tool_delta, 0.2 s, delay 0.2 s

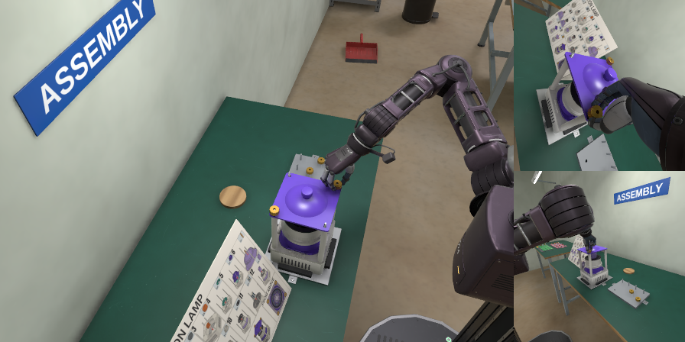R 182 870 729, 0 100 0, -95 0 -31, 18, tips 12 23 104, 21 53 106, 5 54 105, -8 34 50, -17 33 46. Base. Camera 1124, -3 74 67, 100 3 0

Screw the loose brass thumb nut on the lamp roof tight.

R500502500501501600485t502514496i498492497m500494498r500500499l500500499 B500500500
